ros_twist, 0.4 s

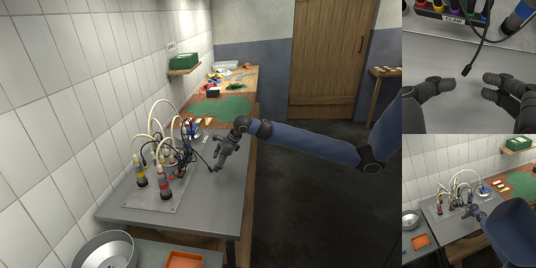R 751 -598 58, 44 -28 -85, -35 -93 12, 44, tips 0 -34 159, 15 33 160, -15 33 160. Base. Camera 883 288 701, -8 -88 -47, -98 15 -12

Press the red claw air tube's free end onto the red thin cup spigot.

twist: {linear: {x: 0.041, y: -0.021, z: -0.026}, angular: {x: 0.18, y: -0.30, z: -0.49}}
gripper: {position: 0.029}
thumb: {thumb_x: 0.000, thumb_y: 0.020, thumb_z: 0.000}
index: {index_x: 0.000, index_y: -0.021, index_z: 0.000}
middle: {middle_x: 0.000, middle_y: -0.020, middle_z: 0.000}
cmd_vel: {linear: {x: 0.000, y: 0.000}, angular: {z: 0.000}}
